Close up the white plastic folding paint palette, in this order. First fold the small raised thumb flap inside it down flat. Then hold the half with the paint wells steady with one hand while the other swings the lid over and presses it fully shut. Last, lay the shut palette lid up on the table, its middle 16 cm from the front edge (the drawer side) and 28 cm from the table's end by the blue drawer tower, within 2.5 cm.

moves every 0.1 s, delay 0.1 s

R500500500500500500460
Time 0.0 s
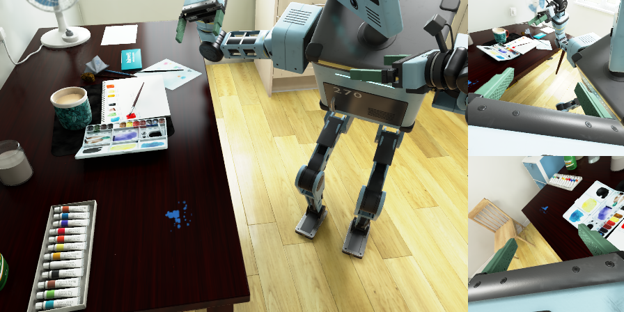C540 R469605507487547413410531530110e476649591 L568590435437532571576507565110e655627407

R498504499501499501460
R495510496503497502460
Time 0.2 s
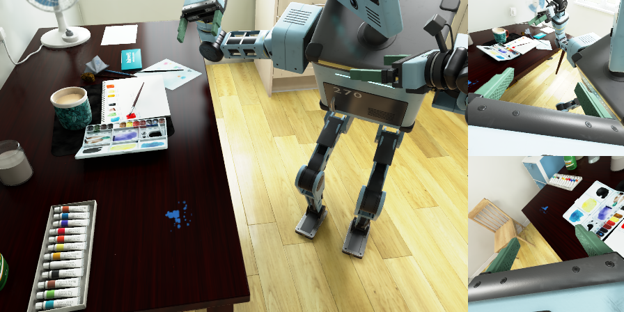C540 R469606507487547413410530530093e476649591 L568590435437532571576507565110e655627407

R490520493505493503460
R485529489507489505460
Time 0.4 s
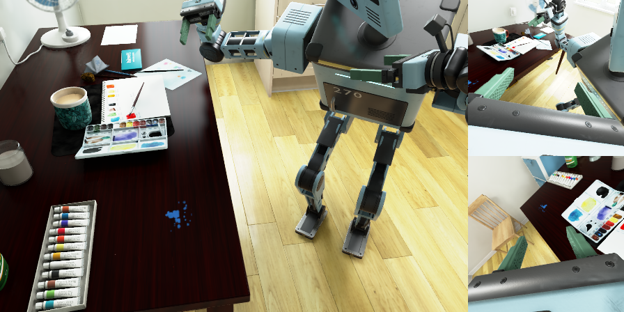C540 R467609505489550414408528528064e476649591 L568590435437532571576507565110e655627407

R481535487509488506460
R480538487510487506460
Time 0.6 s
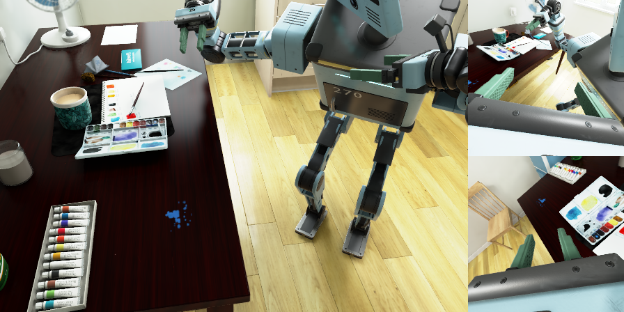C540 R464616503495554416405522521035e477650591 L568590435437532571576507565110e656627407

R480538487510487506472
R480538487510487507500
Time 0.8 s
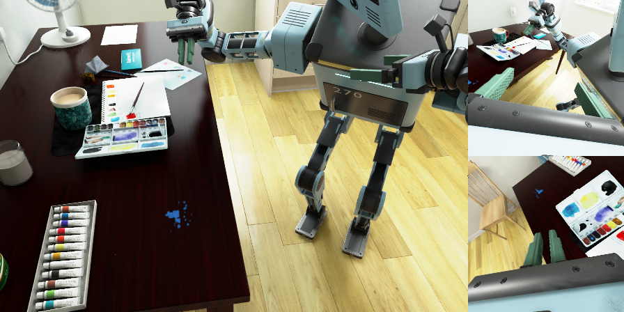C540 R459624500500561420402517512007e477651591 L568590435437532571576507565110e656627407

R480537487510487507500
R479538487510487506500
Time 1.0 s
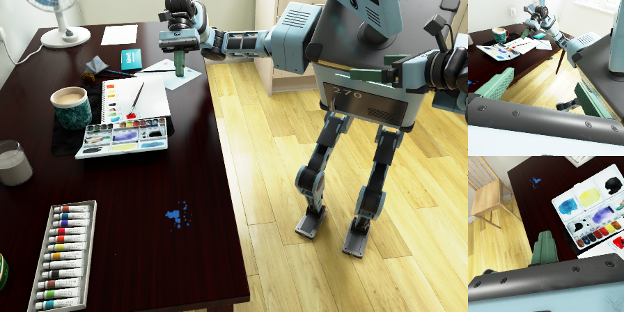C540 R455633497505567426401511504000e476649591 L568590435437532571576507565110e656627407

R479537487509487506500
R480535488509488507500
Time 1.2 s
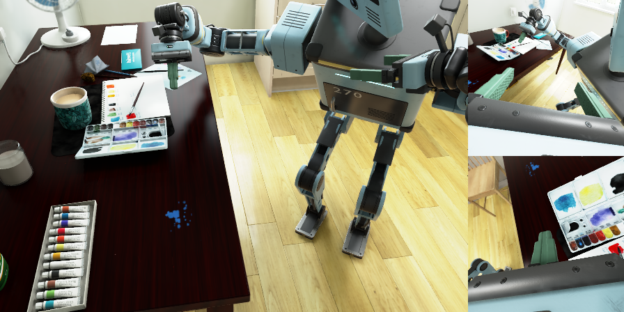C540 R450641494509572432400507494000e474646590 L568590435437532571576507565110e656627407

R484529491508490506500
R489521494505493504500
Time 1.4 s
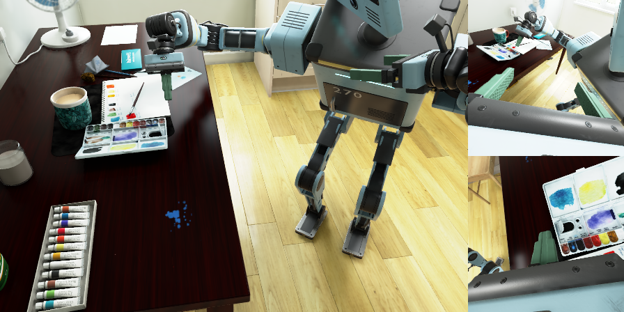C540 R446649491511577438401502485000e473641588 L567590435437532571576507565110e656627407

R494512496503496502500
R497504498
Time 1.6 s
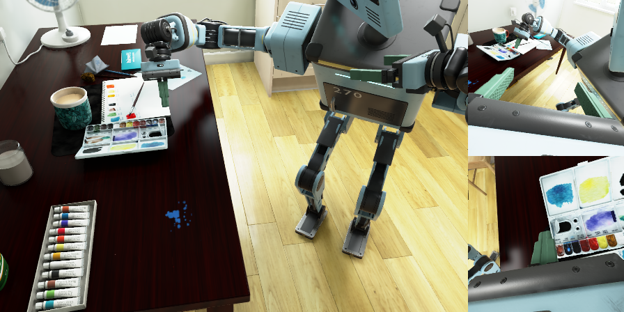C540 R444653490512580441402500481000e471638587 L568590435437532571576507565110e655627407

hold
hold
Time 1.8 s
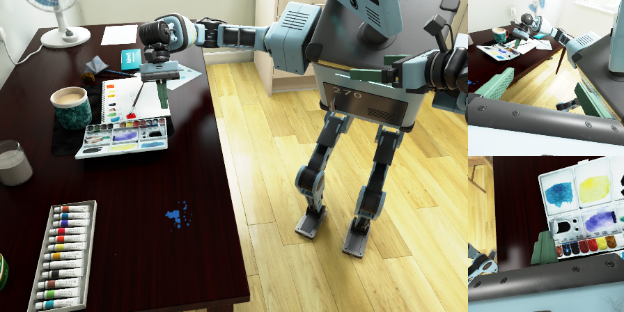C540 R443653490512580441402500480000e471636587 L568590435437532571576507565110e655627407

R505510492
R508520484
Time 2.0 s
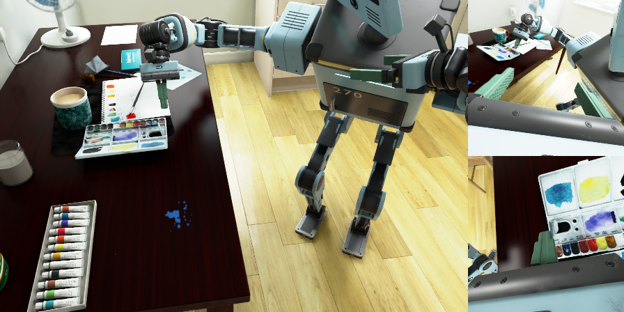C540 R443653490512580441402500480000e471637587 L568590435437532571576507565110e656627407

R505522483
R498519486
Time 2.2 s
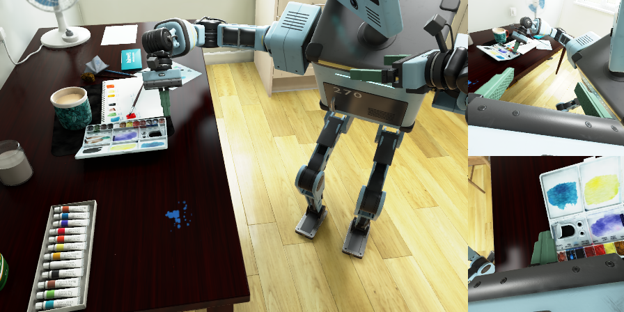C540 R445659485512580441402500480000e470636586 L568590435437532571576507565110e655627407

R488514490
R481511493
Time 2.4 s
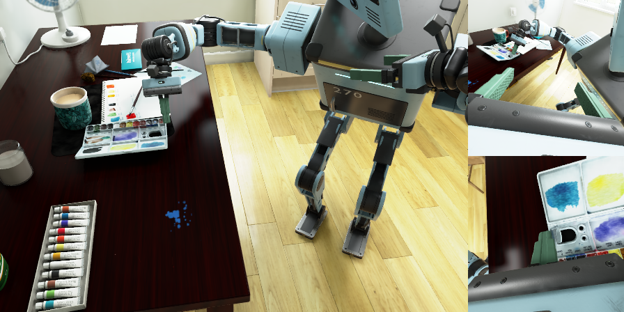C540 R445662483512580441402500480000e470633585 L568590435437532571576507565110e655627407

R481510496
R485511497
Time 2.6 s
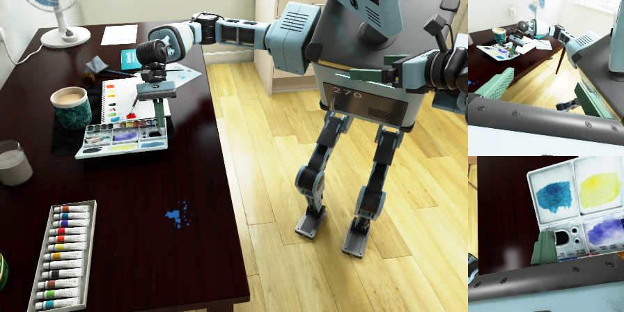C540 R440665481512580441402500480000e468630583 L568590435437532571576507565110e655627407

R489512498
R493512499
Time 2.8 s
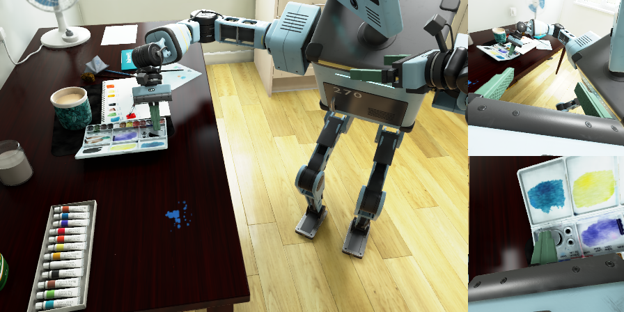C540 R437668480512580441402500480000e468627581 L568590435437532571576507565110e655627407

R497510500
R499510500
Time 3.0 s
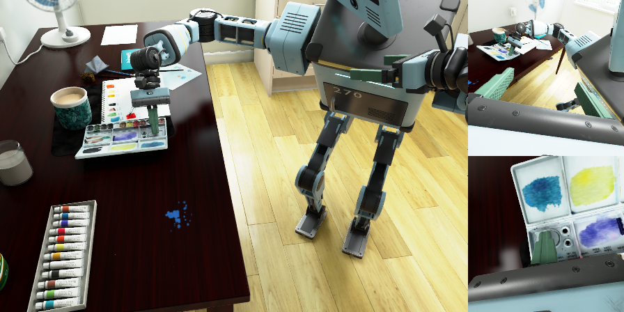C540 R436670480512580441402500480000e467626580 L568590435437532571576507565110e655627407

R499510500
R499501498500500500510
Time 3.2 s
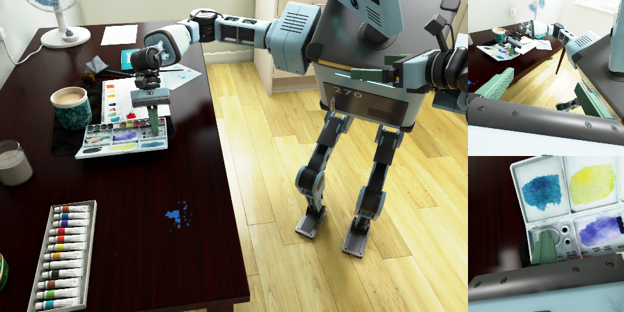C540 R436670481512580441402500480000e467626581 L568590435437532571576507565110e656627407

R500501499500500500505
R500501499
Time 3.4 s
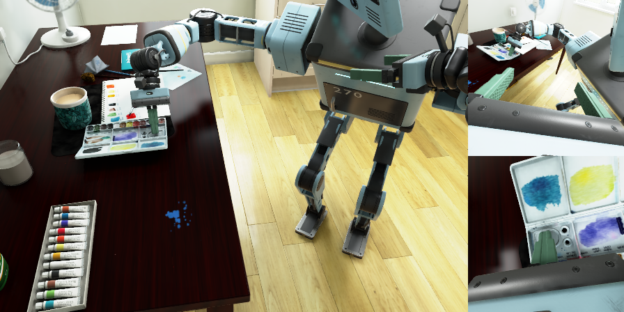C540 R436670480512580441402500480005e467626580 L568590435437532571576507565110e656627407

hold
hold
R500494501
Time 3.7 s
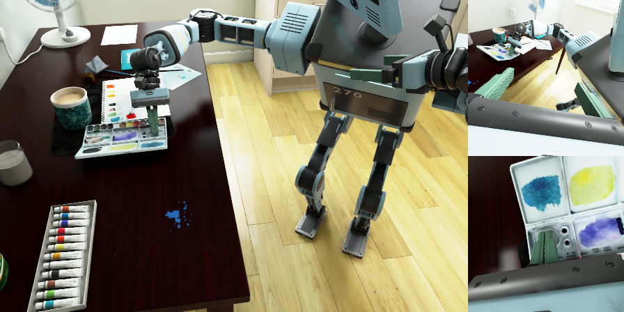C540 R436670480512580441402500480000e467626580 L568590435437532571576507565110e655627407

R497488502501500500540
R486485503500500500540
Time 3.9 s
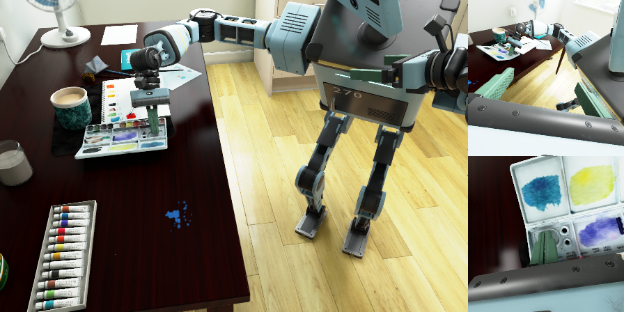C540 R436669480512580441402500480000e467626581 L568590435437532571576507565110e655627407

R474488504500500500540
R464494506500500500540
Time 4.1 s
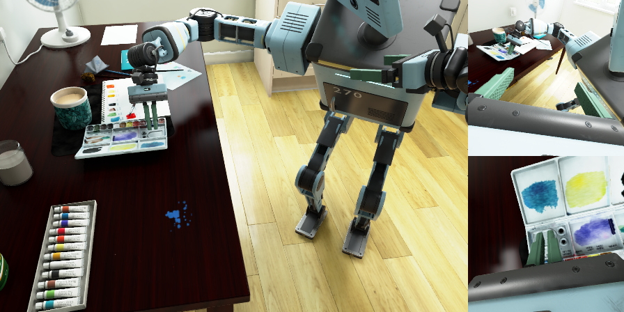C540 R433666481512580441402500480014e467624580 L568590435437532571576507565110e655627407

R459499506500500500540
R463503505500500500540
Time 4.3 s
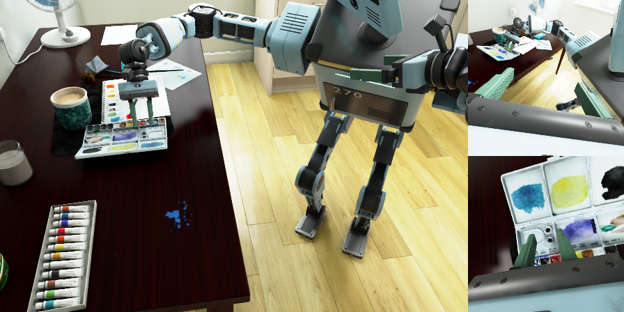C540 R425664482512580441402500480040e466619576 L568590435437532571576507565110e655627407

R472504503500501500540
R484502501500501500533
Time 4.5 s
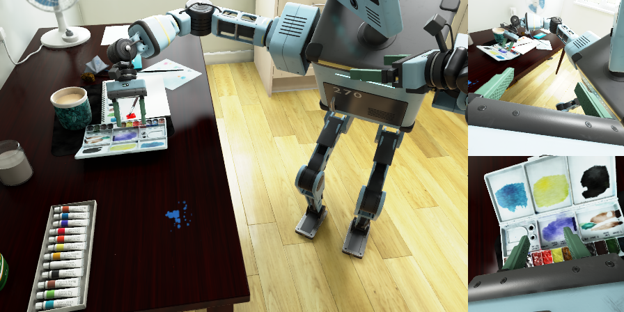C540 R417664483512580441402500480069e465615570 L568590435437532571576507565110e655627407

hold
hold
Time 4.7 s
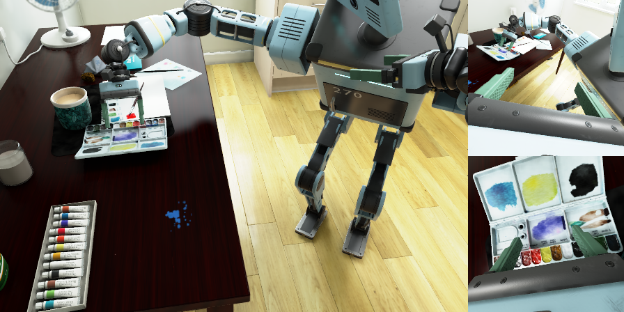C540 R413665483512580441402500480097e464614567 L567590435437532571576507565110e655627407

R500501500
R500502500
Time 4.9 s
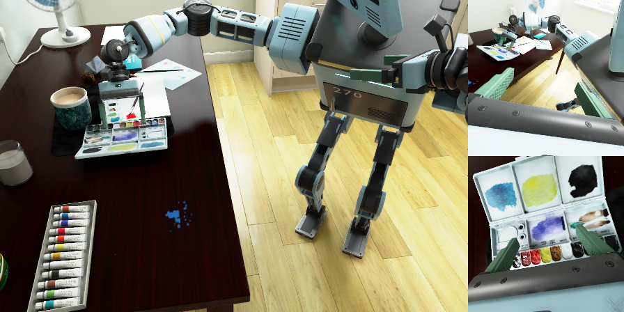C540 R413665483512580441402500480102e464614567 L568590435437532571576507565110e655627407

R500507500
R499512499
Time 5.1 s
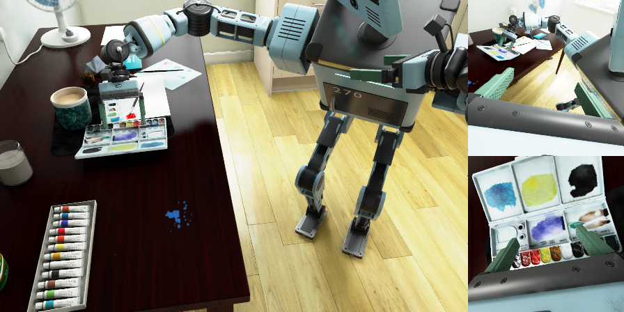C540 R413665483512580441402500481102e464614567 L568590435437532571576507565110e655627407

R499512499
R500508499
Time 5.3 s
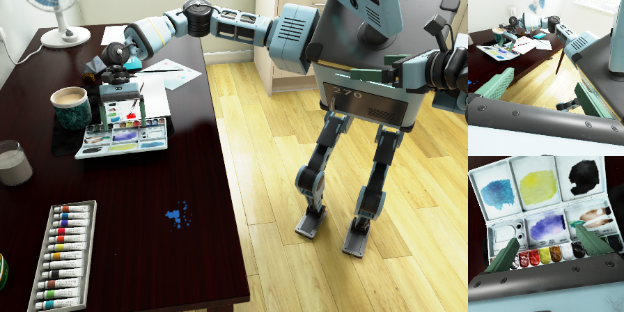C540 R413668483512580441402500481102e464614566 L568590435437532571576507565110e655627407

R500504500
R500503500500500500476
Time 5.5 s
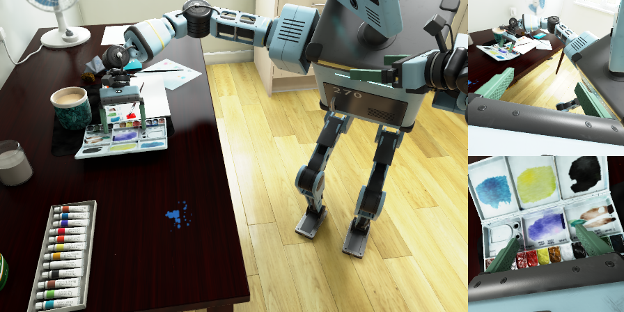C540 R413670483512580441402500481101e464615566 L568590435437532571576507565110e655627407

hold
hold
